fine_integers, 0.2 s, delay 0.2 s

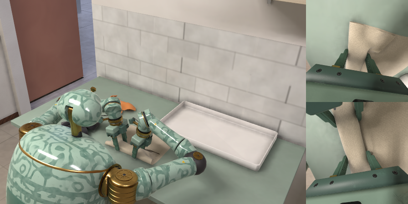R 497 -48 18, -1 21 -98, 100 0 -1, 54. L 493 54 17, 1 -20 -98, 100 0 1, 51. Base. Camera -439 -750 972, 72 48 -50, 57 -82 2
49703,-4839,1802,-21102,-21050,-2091,5444,49321,5439,1747,21065,21127,-2078,5054,0,0,0

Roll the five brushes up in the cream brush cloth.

49363,-4746,1804,-21136,-21012,-2119,4943,48902,5466,1767,21179,21050,-2097,4560,-22,-1,3
